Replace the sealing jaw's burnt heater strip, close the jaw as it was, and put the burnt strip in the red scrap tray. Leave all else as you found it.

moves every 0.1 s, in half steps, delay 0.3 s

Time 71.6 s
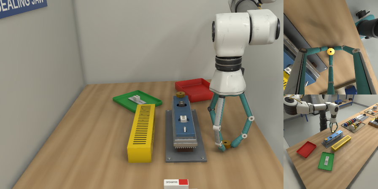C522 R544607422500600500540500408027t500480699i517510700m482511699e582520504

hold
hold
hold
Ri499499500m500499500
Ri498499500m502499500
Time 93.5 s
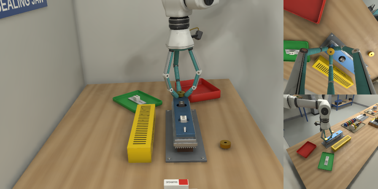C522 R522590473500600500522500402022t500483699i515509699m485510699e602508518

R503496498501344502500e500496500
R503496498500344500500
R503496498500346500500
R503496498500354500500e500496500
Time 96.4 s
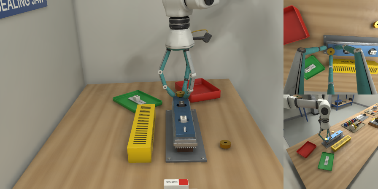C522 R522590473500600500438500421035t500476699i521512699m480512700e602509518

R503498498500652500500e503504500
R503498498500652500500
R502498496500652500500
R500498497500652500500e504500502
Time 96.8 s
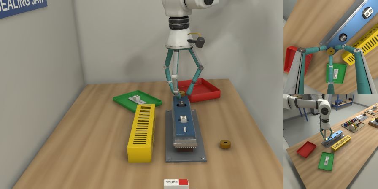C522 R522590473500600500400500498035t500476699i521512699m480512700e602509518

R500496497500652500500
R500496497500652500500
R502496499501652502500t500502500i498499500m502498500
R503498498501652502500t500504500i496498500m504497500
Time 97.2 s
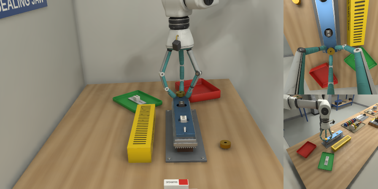C522 R522590473500600500434500575035t500476699i521512699m480512700e602510517

R503498498500644500500t500504500i496498500m504497500e503504500
R503498498500604500500t500504500i496498500m504498500
R500496497500558500500t500504500i496498500m504498500
Rt500504500i496498500m504498500
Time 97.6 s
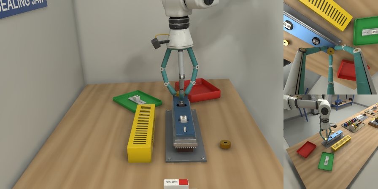C522 R522590473500600500515500599029t500479699i518510699m482510699e602511517

Rt500502499i497499499m503498499
Rt500505498i492496497m508494497
Rt500509497i487493495m513491495
R502498499500474500500t500511497i486492495m514491495
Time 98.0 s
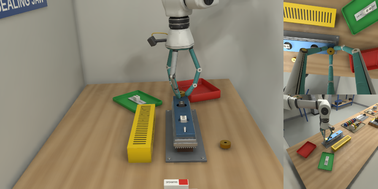C522 R522590473500600500549500587024t500481700i517509700m485510700e602511517

R502496499500426500500t500510497i486493495m513491494
R502496499500382500500
R503496498500356500500m514493494e501492502
R502496496500348500500i488491495
R503496498500346500500
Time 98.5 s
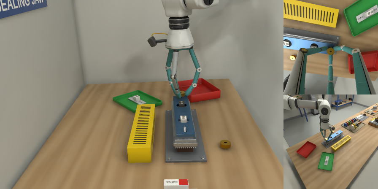C522 R522590473500600500537500593022t500482699i515509699m485508700e602511517

R503496498500344500500
R503496498500344500500e504494502
R503496498500344500500
R503496498500346500500
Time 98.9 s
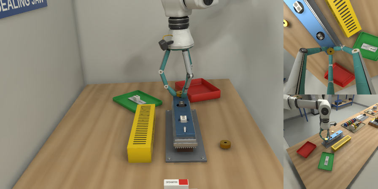C522 R522590473500600500455500589022t500482699i515509699m485508699e602510517

R503496498500346500500
R503496498500346500500e501494502
R503496498500346500500
R503496498500344500500
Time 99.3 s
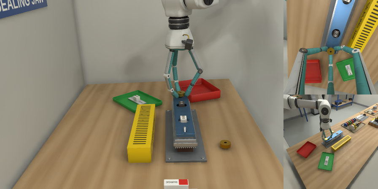C522 R522590473500600500402500521022t500482699i515509699m485509699e602509517

R503496498500344500500
R503496498500344500500e500494500
R503496498501346502500
R503496498501346502500
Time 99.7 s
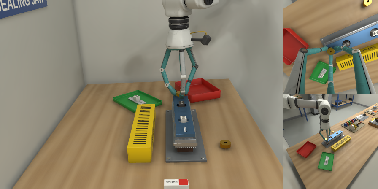C522 R522590473500600500422500437022t500483699i515509699m485509699e602509518

R503496498501346502500i488490495m516493494e501490502
R502496499500344500500
R502496499500344500500i489490495m515494495
R502496499500346500500
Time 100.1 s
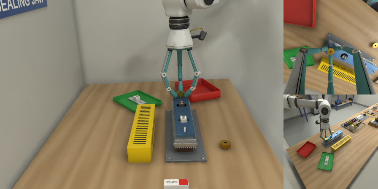C522 R522590473500600500500500400022t500482699i514509699m485508699e602508518

R503496498500346500500
R503496498501346502500e500494500
R503496498501344502500
R502496499501344502500
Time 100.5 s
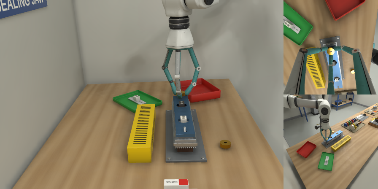C522 R522590473500600500578500437022t500482699i515509699m485509699e602507518

R502496499500372500500
R502496499500420500500
R502496499500464500500
hold
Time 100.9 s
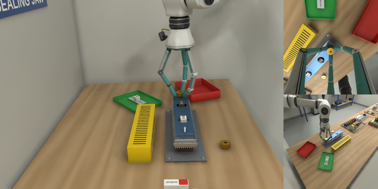C522 R522590473500600500600500510022t500482699i515508699m485509699e602506518

hold
hold
R503496498500510500500t500507498i491494497m511494496
R503496498500526500500t500502499i497498499m504498499
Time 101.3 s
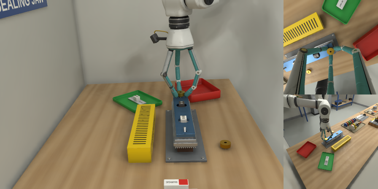C522 R522590473500600500584500553022t500482699i515508699m485509699e602506518

R503496498500566500500t500499500i501500500m499500500
R500496497500606500500t500499500i501501500m499501500e500498500
R500496497500636500500t500499500i501502500m498501500
R500498497500648500500t500498500i501502500m498501500
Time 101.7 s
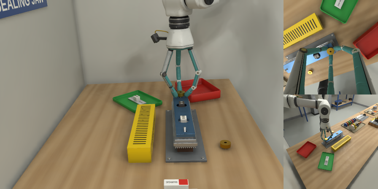C522 R522590473500600499589500546023t500481699i516508699m485509699e602506518

R503498498502652499500i502501500m498501500
R503498498502652499500i502501500m497501500e500504500
R502496496500652500500t500499500i502501500
R500496497500652500500t500499500
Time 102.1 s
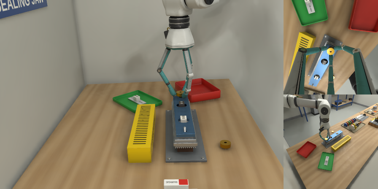C522 R522590473500600500596500473028t500479699i518510699m483511699e602506518

R500498497500652500500i501501500m499500500
R502498499500652500500t500499500e503504500
R502498496500652500500
R503498498500652500500
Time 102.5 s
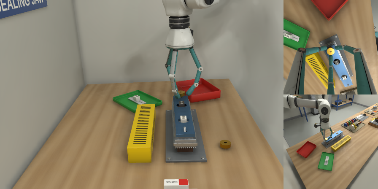C522 R522590473500600500541500409033t500477699i520511699m480512699e602507518

R503498498500652500500e504500502
R502498499500652500500
R500496497500652500500
R500496497500652500500
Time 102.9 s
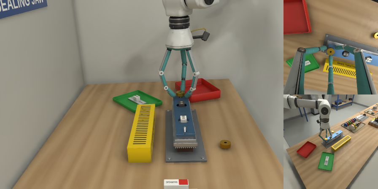C522 R522590473500600500457500410034t500476699i520512699m480512699e602508518

R500496497500652500500
R502496499500652500500e503504500
R503498498500652500500
R503498498500652500500
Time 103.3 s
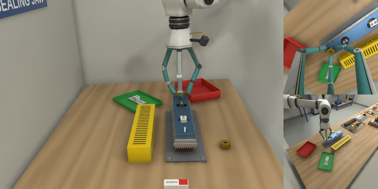C522 R522590473500600500403500475034t500476699i520512699m480512699e602509518

R503498498500652500500e504500502
R500498497500652500500t500502500i498499500m502499500
R500498497500652500500t500504500i496498500m504498500
R500496497500644500500m504498500
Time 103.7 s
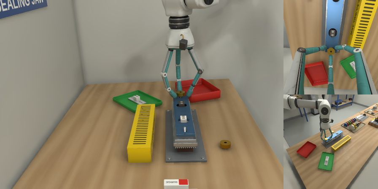C522 R522590473500600500419500559034t500476699i520512699m480512699e602510517

R502496499500604500500t500504500i496498500m504498500
Rt500504500i496498500m504498500
R503498498501520502500t500504500i500499500m504497500
Rt500502500i497498499m503498499
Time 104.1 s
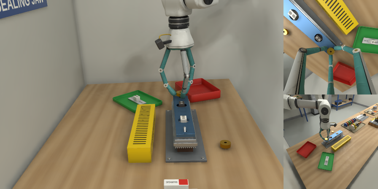C522 R522590473500600500491500600026t500480699i517510699m483510699e602510517

Rt500506498i491496497m508495497
Rt500507497i488495496m509494496
R500498497500474500500
R500496497500426500500e501492502
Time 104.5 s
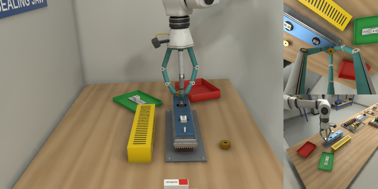C522 R522590473500600500506500600024t500481700i517509700m485509700e602511518

R500496497500382500500i490495497
R503496498502356499500
R503496498502348499500
R503496498500346500500i492493497m510496497e500496500
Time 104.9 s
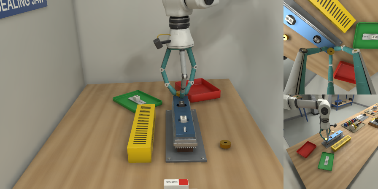C522 R522590473500600500484500599023t500482699i515510699m484508699e602511518

R503496498500346500500
R503496498500346500500
R503496498500344500500e501492502
R503496498500344500500
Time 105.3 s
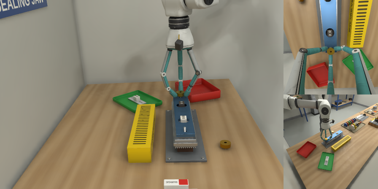C522 R522590473500600500415500552022t500482699i515510699m485509699e602510517

R502496499500344500500
R503496498500346500500
R503496498500346500500e500494500
R503496498500346500500
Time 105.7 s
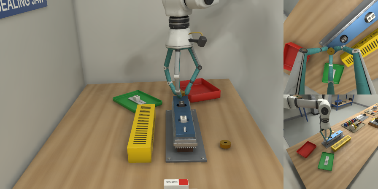C522 R522590473500600500406500466023t500482698i515510699m485509699e602509518

R502496499501344502500i491492496m511495496
R503498498501344502500t500507498i489492496m512494496
R503498498501346502500t500508498i487491495m514493495e500496500
R503496498502346499500t500509498m514492495
